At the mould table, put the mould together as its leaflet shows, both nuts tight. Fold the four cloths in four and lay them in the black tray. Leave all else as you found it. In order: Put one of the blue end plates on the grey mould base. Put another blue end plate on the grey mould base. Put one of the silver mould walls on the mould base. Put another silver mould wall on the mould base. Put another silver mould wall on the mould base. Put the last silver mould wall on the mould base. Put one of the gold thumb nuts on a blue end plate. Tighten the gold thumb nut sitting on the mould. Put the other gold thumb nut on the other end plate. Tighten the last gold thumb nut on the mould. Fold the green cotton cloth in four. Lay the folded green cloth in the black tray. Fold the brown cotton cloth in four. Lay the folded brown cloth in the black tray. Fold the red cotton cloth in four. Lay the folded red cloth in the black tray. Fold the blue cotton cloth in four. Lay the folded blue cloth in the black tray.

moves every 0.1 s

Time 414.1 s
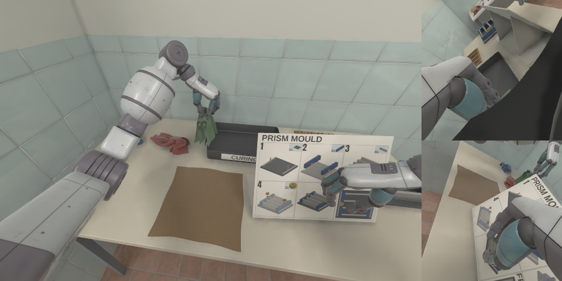C540 R591606308500600500415500553024t522536653i530580654m506581654e670545199 L496592403501599513401499516000t521459654i534440654m506436655e422594323 E506540

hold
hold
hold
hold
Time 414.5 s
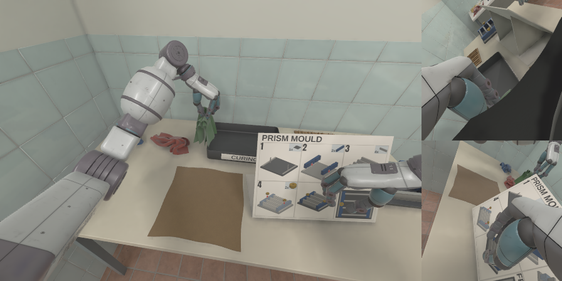C540 R591606308500600500415500553024t522536653i530580654m506581655e670545199 L496592403501599513401499516000t521459654i534440654m506436655e422594323 E506540

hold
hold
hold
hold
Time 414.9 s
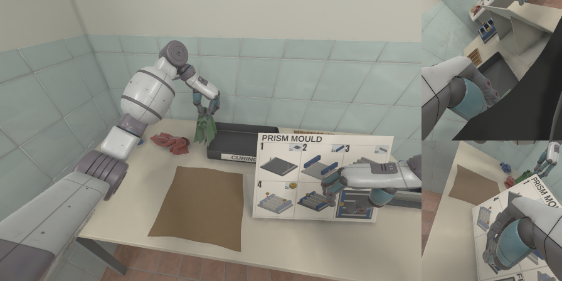C540 R591606308500600500415500553024t522536653i530580654m506581654e670545199 L496592403501599513401499516000t521459654i534440654m506436655e422594323 E506540

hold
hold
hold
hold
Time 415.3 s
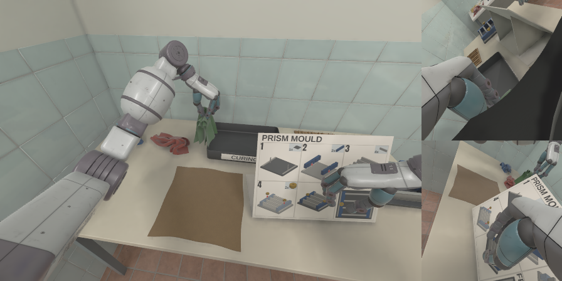C540 R591606308500600500415500553024t522536653i530580654m506581655e670545199 L496592403501599513401499516000t521459654i534440654m506436655e422594323 E506540

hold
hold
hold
L504501503
L509502507
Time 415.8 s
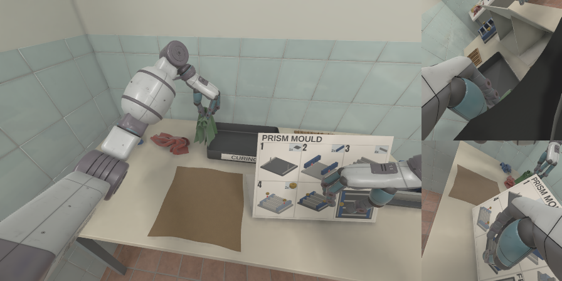C540 R591606308500600500415500553024t522536653i530580654m506581655e670545199 L497592404502599513401499516000t521459654i534440654m506436655e423594323 E506540

L515503510499500500500
L518503512
L520504514499500500500
L521505514499499500500
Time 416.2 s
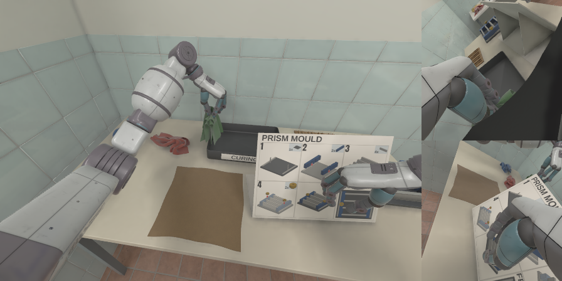C540 R591606308500600500415500553024t522536653i530580654m506581654e670544199 L504593409502599511401500516000t521459654i535440654m506436655e429591326 E506540

L521507513499499500500
L521509510
L520512508499500500500e510493504
L519514506499500500500e505492504
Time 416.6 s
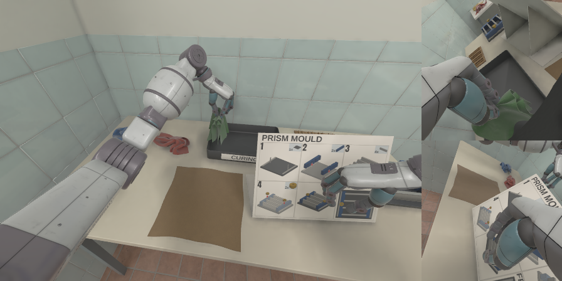C540 R591606308500600500415500553024t522536653i530580654m506581655e670544199 L513597413501600509401500515000t521459654i535440654m506436655e436588328 E506540

L518518503499500500500e505496502
L518520501499500500500
L518520500499500500500
L519519500499500500500
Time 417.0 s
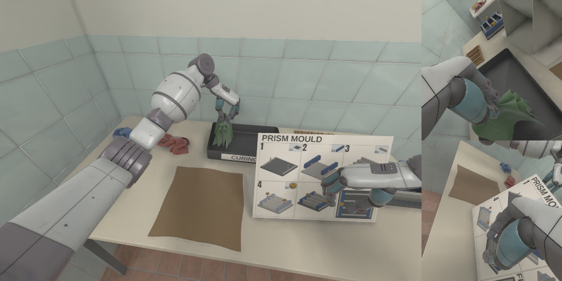C540 R591606308500600500415500553024t522536653i530580654m506581655e670545199 L520605413501600507401500515000t521459654i535440654m506436655e439587328 E506540

L520518499499500500500
L520517498499500500500
L521517497499500500500
L522516497499500500500
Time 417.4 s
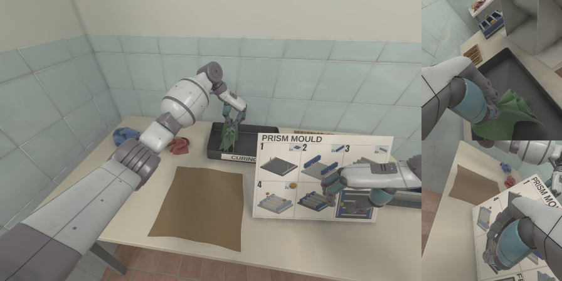C540 R591606308500600500415500553024t522536653i530580654m506581655e670544199 L529612412501600505401500515000t521459654i535440654m506436655e445589328 E506540

L522515497
L523514497499500500500
L522514497
L523513498499500500500
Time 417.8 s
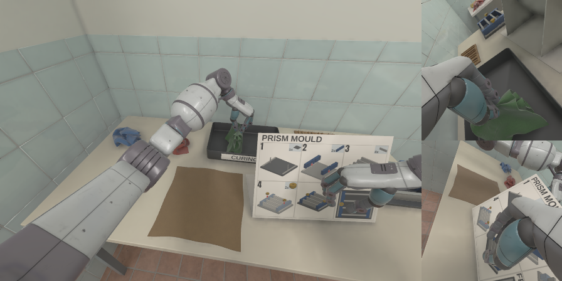C540 R591606308500600500415500553024t522536653i530580654m506581654e670544199 L537618411501600504401500515000t521459654i535440654m506436655e452590327 E506540

L523513498
L523514497499500500500
L523514497
L523514497499500500500
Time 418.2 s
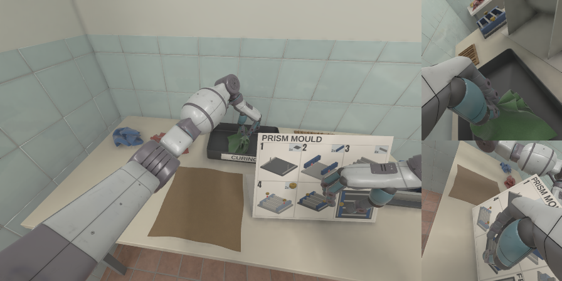C540 R591606308500600500415500553024t522536653i530580654m506581655e670544199 L547624410500600502401500515000t521459654i535440654m506436655e460589327 E506540

L523513498
L523514497e514494501
L524512497499500500500e512490502
L523511497e512487503
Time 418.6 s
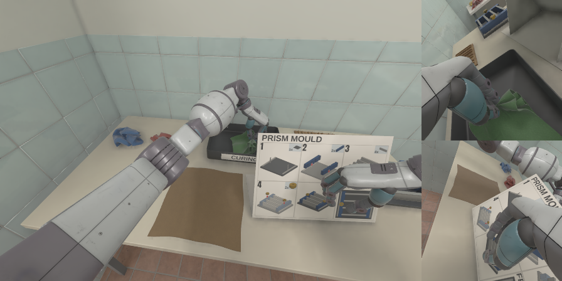C540 R591606308500600500415500553024t522536653i530580654m506581654e670544199 L556629409500600500401500515000t521459654i535440654m506436655e466587327 E506540

L524510497e514487503
L524509498e514487502
L523507497e514487502
L522505497e514487501
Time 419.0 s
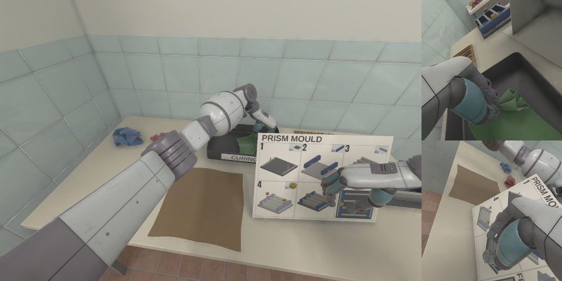C540 R591606308500600500415500553024t522536653i530580654m506581654e670545199 L566633407500600500401500515000t521459654i535440654m506436655e472581327 E506540

L519503498e513487501
L517503499e512489501
L514502498e510491501
L510501499e507493500
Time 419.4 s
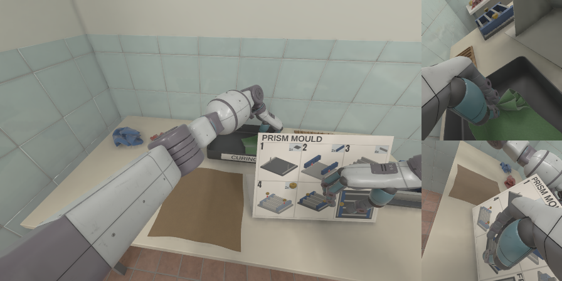C540 R591606308500600500415500553024t522536653i530580654m506581655e670545199 L572633406500600500401500515000t521459654i535440654m506436655e478576328 E506540

hold
L501501500
hold
L501500500
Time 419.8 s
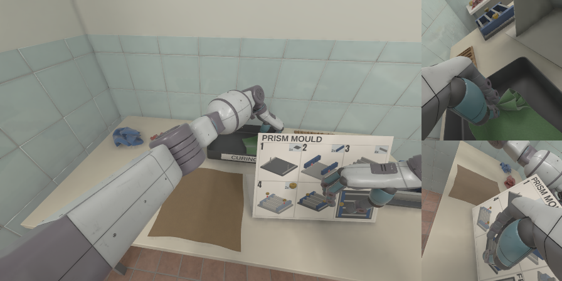C540 R591606308500600500415500553024t522536653i530580654m506581654e670545199 L573634407500600500401500515000t521459654i535440654m506436655e479575328 E506540

hold
hold
hold
L501500500
hold
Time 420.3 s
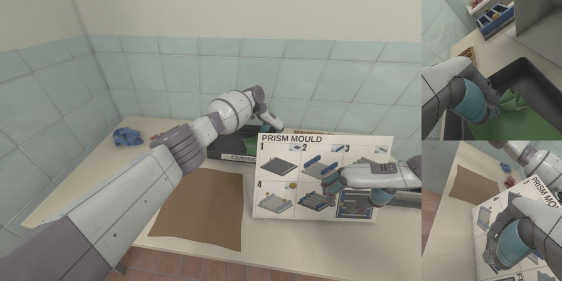C540 R591606308500600500415500553024t522536653i530580654m506581655e670545199 L573634407500600500401500515000t521459654i535440654m506436655e479575328 E506540

hold
hold
Lt503469489
L499499501t502478492i495509495m500504497
Lt501494497i496493499m499492499e496495503
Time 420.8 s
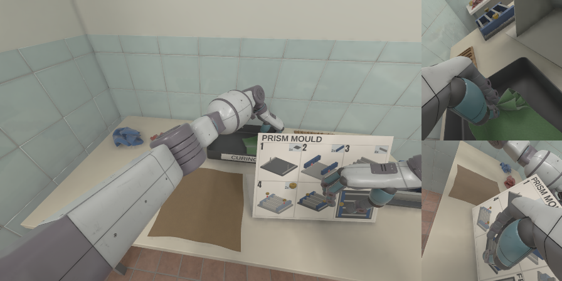C540 R591606308500600500415500553024t522536653i530580654m506581654e670545199 L573634407500600500401500515001t520458654i533438654m506435654e479575328 E506540

L499498500t501505499i497482501m500488500
L499498500t501509500i498482501m500486500
Lt501511501i498484500m500488500e497496501
L499500500t500505500i499494499m500493500
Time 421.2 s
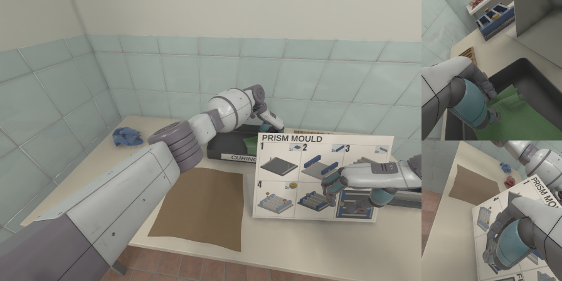C540 R591606308500600500415500553024t522536653i530580654m506581654e670545199 L573633407500600500401500515026t522465653i530419655m506419654e478573329 E506540

Lt500501500m500498500
Li500501500
hold
hold
L499494501
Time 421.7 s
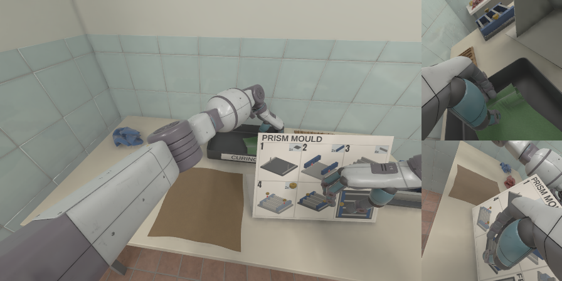C540 R591606308500600500415500553024t522536653i530580654m506581654e670545199 L573633407500600500401500515026t521466653i529419654m506419654e477573329 E506540

L499489501e495493503
L498483500e491488506
L497481499e487485507
L494479499500499500500e482485507
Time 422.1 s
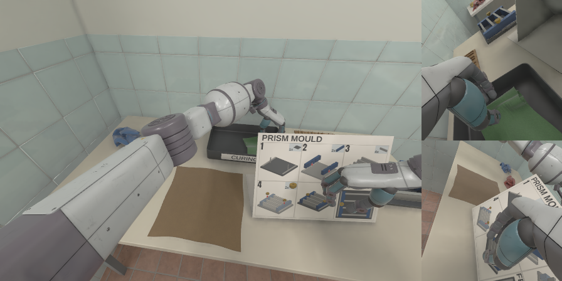C540 R591606308500600500415500553024t522536653i530580654m506581655e670544199 L572626407500600500401500515026t521465653i529419654m506419654e474569331 E506540

L491479499e479489506
L490480498501498500500e477493507
L490483498
L490485499501499499500
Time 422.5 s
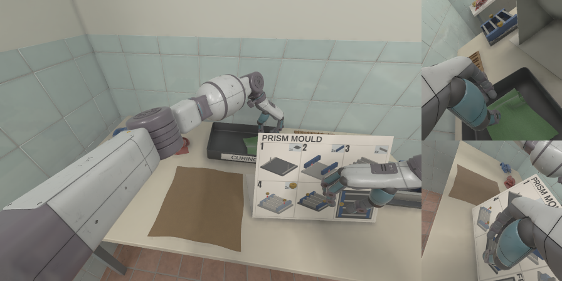C540 R591606308500600500415500553024t522536653i530580654m506581654e670545199 L568618406500600502401500513026t521465653i529419654m506419654e465565333 E506540

L491488498501499499500
L492491499
L495492499501499500500
L497495500
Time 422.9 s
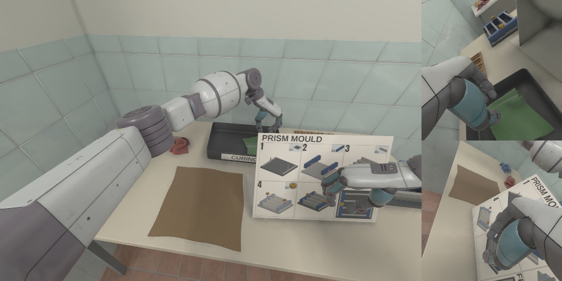C540 R591606308500600500415500553024t522536653i530580654m506581654e670545199 L565615406500600504401500511026t521465653i529419654m506419654e459565334 E506540

hold
hold
hold
L490498496500496500500t500504500i500495500m500495500
L479496493500492500500t500508500i500492500m500492500
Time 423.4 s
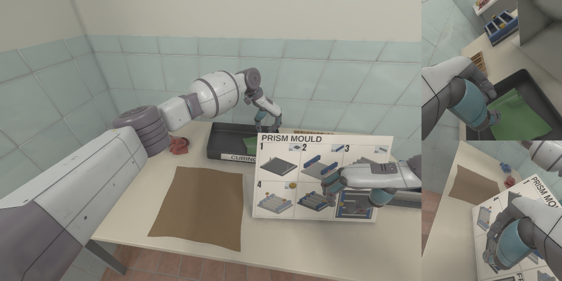C540 R590606308500600500415500553024t522536653i530580654m506581655e669544198 L563614405500600504400500508030t521467653i529416654m506416654e456565335 E506540

L466493489500488500500t500511500i500489500m500489500e444501501
L460491486500486499500t500512500i500489500m500489500e438499500
L454489484500484499500t500510500i500491500m500490500e432497496
L452491483499483500500e433498492
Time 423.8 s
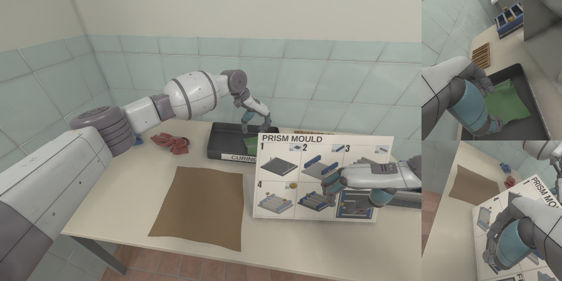C540 R591606308500600500415499553024t522536653i530580654m506581654e670545198 L547611399499600504401500488057t521480653i530404654m506403654e432565334 E506540

L451493483499483500500e437496489
L451498483499482499500e440498486
L450502483499482499500e442499482
L450507483498482499500e446501480
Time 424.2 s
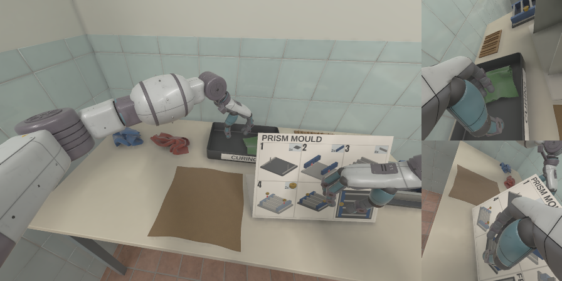C540 R591606308500600501415499553024t522536653i530580654m506581654e670545199 L527610392499600504407501463060t521482653i530402654m506401654e407564329 E506540

L450508483498483500500
L451508484498482500500
L451508484499482500500
L451509483499482500500
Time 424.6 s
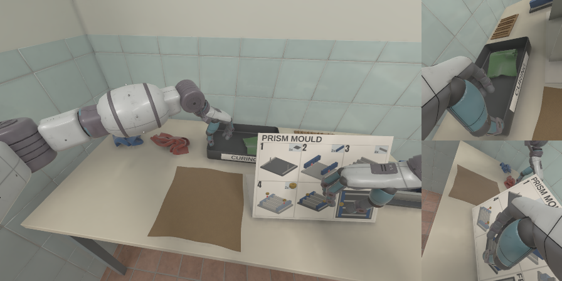C540 R591606308500600500415499553024t522536653i530580654m506581655e670545198 L507614386500600502419501441060t521482653i530402654m506401654e387565320 E506540

L451508483499483500500e457499472
L451508483499483500500e460497472
L452508484499483500500e462498471
L455508485499483500500e467500472
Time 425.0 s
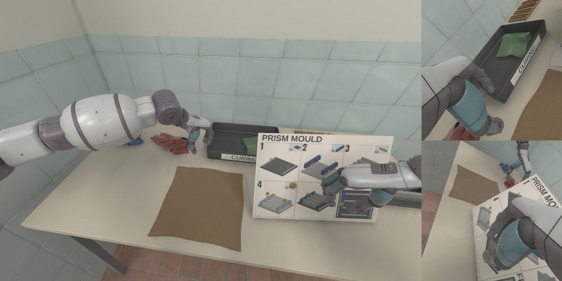C540 R591606308500600500415499553024t522536653i530580654m506581654e670545198 L488617379500600501436501423060t521482653i530402654m506401654e370565308 E506540

L460506487499485500500e471499474
L467505488499488500500
L480504493499493500500
hold
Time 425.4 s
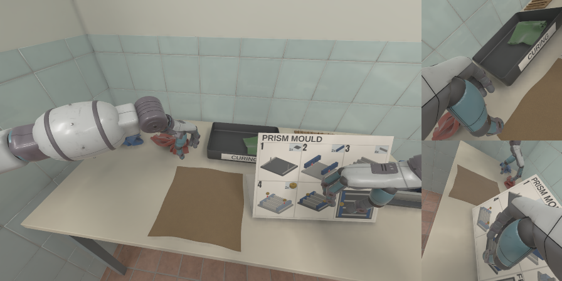C540 R591606308500600500415500553024t522536653i530580654m506581655e670545199 L477618376501600501448501415060t521482653i530402654m506401654e360565299 E506540

hold
hold
L500500500
B496500500
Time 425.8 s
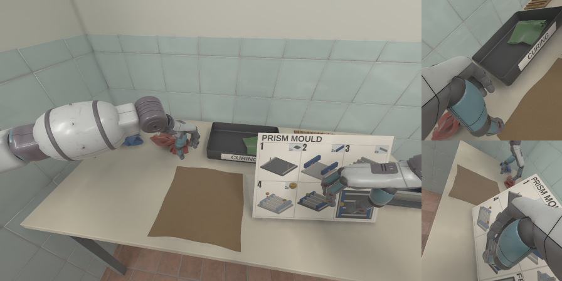C540 R591606308500600500415500553024t522536653i530580654m506581654e670545198 L476618375500600500447500415060t521482653i530402654m506401654e360565299 E506540

B484498500
B467496500
B452494500
B446494500
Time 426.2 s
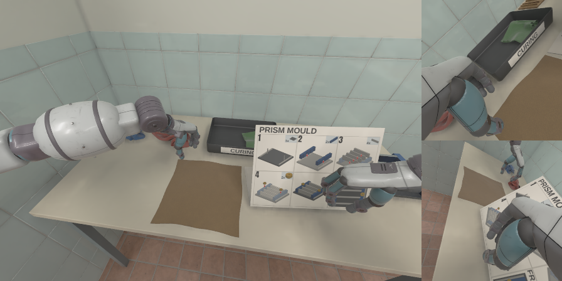C540 R591606307500600500415500553024t522536653i530580654m506581654e670544201 L476619375500600499447500415060t521482653i530402654m506401654e360564301 E506540

B448494500
B459495500
B476497500
hold
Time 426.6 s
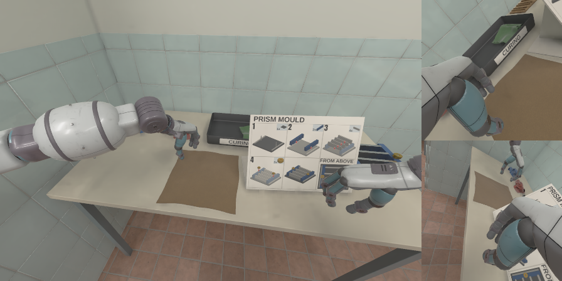C540 R591606308500600501415499553024t522536653i530580654m506581654e670545201 L476618376500600501447501415060t521482653i530402654m506401654e360565301 E506540

hold
hold
hold
hold
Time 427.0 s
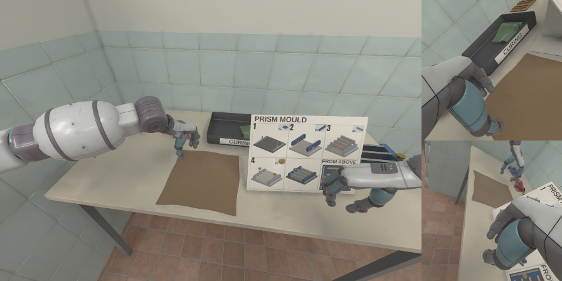C540 R591606308500600500415500553024t522536653i530580654m506581654e670544198 L476619375500600500447500415060t521482653i530402654m506401654e360564299 E506540

hold
hold
hold
hold
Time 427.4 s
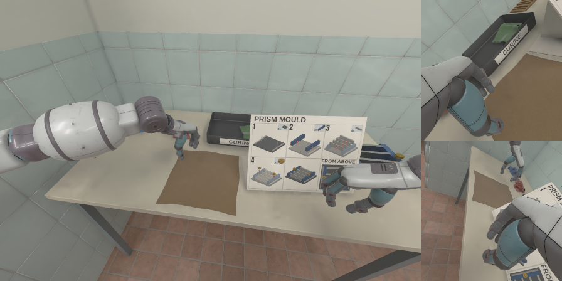C540 R591606308500600500415500553024t522536653i530580654m506581655e670544198 L476619375500600500447500415060t521482653i530402654m506401654e360565299 E506540

hold
R491500503500503500500t500498500i500502500m500502500 L499500498500499500500
R482501507500507500500t500494500i500506500m500505500 L497501498500498500500
R471503512500511500500t500491500i500509500m500509500 L495503498500497500500
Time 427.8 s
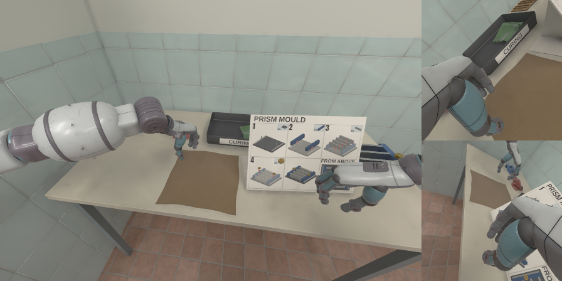C540 R586607310500600500418500558031t522532653i530584654m506584654e670543202 L476619375500600500449500414060t521482653i530402654m506401654e360565299 E506540

R465504514500513500500t500489500i500511500m500510500 L494505498500496500500
R460504516500514500500t500489500i500511500m500511500 L495505497500496500500
R458503517500515500500t500490500i500509500m500509500 L494504497500496500500
R457503518501516500500e495479551 L494503497500495500500
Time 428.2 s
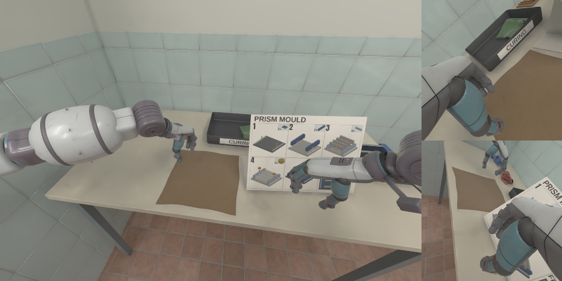C540 R570608316500600499432501573057t521520653i530597654m506597655e670537217 L473620374501600500454500411060t521482653i530402654m506401654e358565297 E506540

R457504517501516500500e490478556 L494504497500495500500
R457505518501516500500e486481561 L494505496500495500500
R458507518500517500500e482485564 L493506496500495501500
R459509520501517500500e478489566 L493505496500495501500
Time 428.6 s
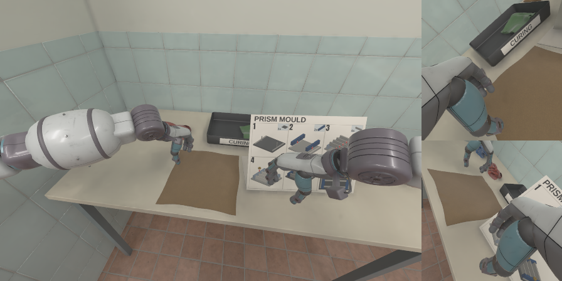C540 R553610324500600499450501587060t521518653i530598654m506598655e665529240 L471622372500600500461500408060t521482653i530402654m506401654e357566295 E506540

R460510521501517500500 L494505495500495500500
R460513521501517500500 L493506495500495500500
R461513522501518499500 L494505495500495500500
R461514522501518499500e461505565 L494506495500495500500
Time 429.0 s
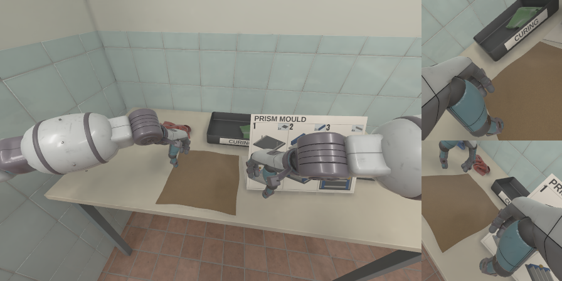C540 R537615332500600499472501596060t521518653i530598654m506598655e653528267 L468624370500600500467500406060t521482653i530402654m506401654e356567293 E506540

R461514523501518499500e456506563 L494506495500495500500
R463515523501517500500e454508557 L493507494500495500500
R467518524501517500500 L493509494500494500500
R476522527501516499500 L494511494500494500500
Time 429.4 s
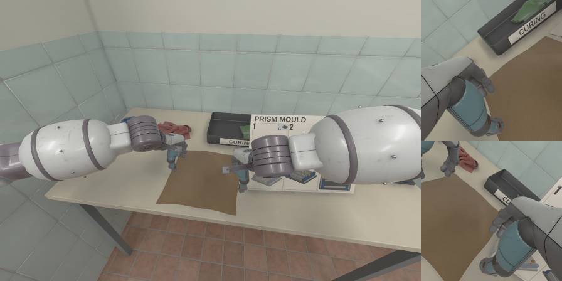C540 R523622341499600499496501600060t521518653i530598654m506598655e636531290 L466628368500600500475500403060t521482653i530402654m506401654e355568291 E506540

R485525529501514499500 L495512495500494500500
R494528530501512499500e477518522 L496516495500495500500
R499527528501510500500e481516516 L497517496500495500500
R501525523501508500500e487514511 L497516497500496500500
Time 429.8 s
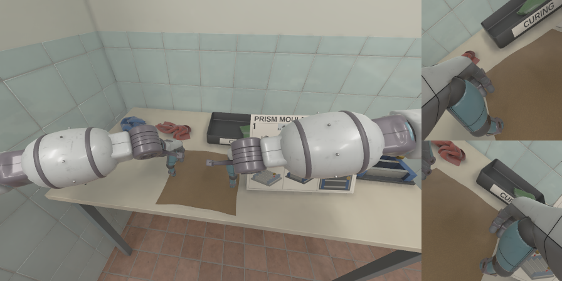C540 R520632353500600500512501599060t521518653i530598654m506598655e625538300 L464634366501600500482500402060t521482653i530402654m506401654e354571290 E506540

R501523517501506500500e490515508 L498515497500497501500
R501519510e493513505 L499514498
R500516504e495510503 L500513499500499500500
R501510501500501500500 L499509500
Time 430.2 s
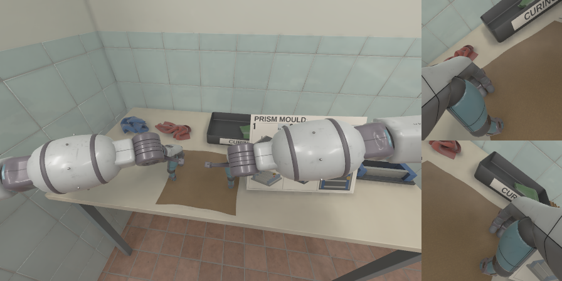C540 R521640357500600500515500599060t521518653i530598654m506598655e622544302 L463640366500600500484500401060t521482653i530402654m506401654e355574290 E506540

hold
R500501500500500500500
hold
R500500499
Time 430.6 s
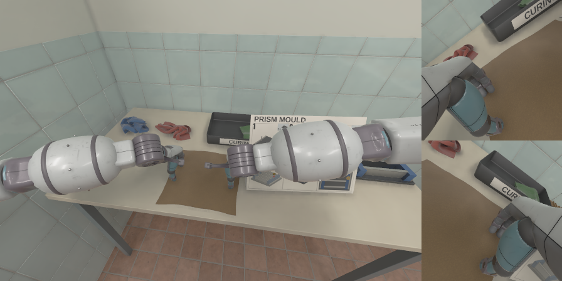C540 R521641357500600500516500599060t521518653i530598654m506598655e622544303 L463640366500600500484500401060t521482653i530402654m506401654e355574290 E506540

hold
R500501500 L500501500
R500502500 L500502500
R500503500 L500503500
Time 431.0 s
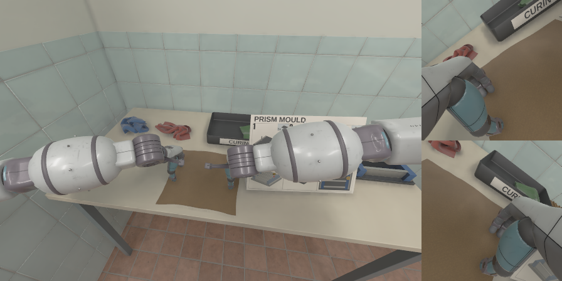C540 R521641357500600500516500599060t521518653i530598654m506598655e622545303 L463640366500600500484500401060t521482653i530402654m506401654e355574289 E506540

R500503500 L500503500
R500503500 L500503500
R500502500
R500502500
Li500499500
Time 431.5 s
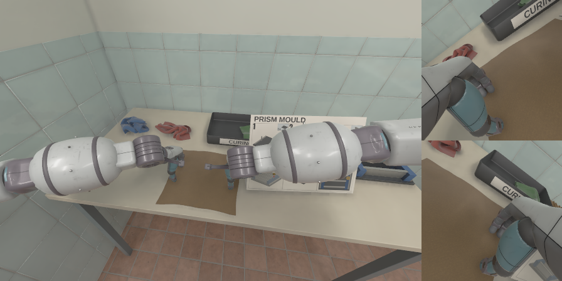C540 R521642357500600500516500599060t521518653i530598654m506598654e622545303 L463641366500600500484500401060t521482653i530402654m506402654e355575290 E506540

Rm500501500 Lm500501501
Ri500501501
Rt500504500i500499501m500499500 Lt500498500i500501500
Rt500506500i500495500m500495500 L500502500t500495500i500505500m500504500
Lm500505500
Rt500504500i500495500m500495500 Lt500496500i500504500m500505500
Rt500504500i500495500m500495500 Lt500496500i500504500m500505500
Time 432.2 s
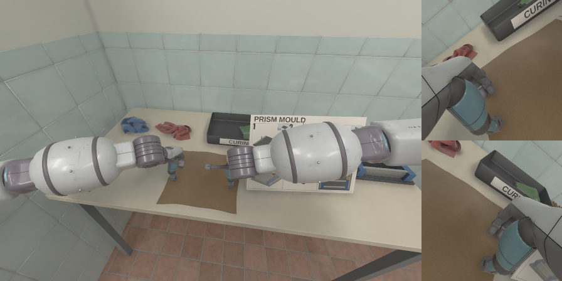C540 R521642357500600500516500599051t521522653i530594654m506593654e622545303 L463641366500600501484501401051t521478653i529406654m506406654e355575289 E506540

Rt500504500i500495500 Li500504500m500505500
Rt500504500i500495500m500496500 Lt500497500i500504500
Rt500504500i500495500m500496500 Lt500496500i500504500m500504500
Rt500504500i500495500m500496500 Li500504500m500504500
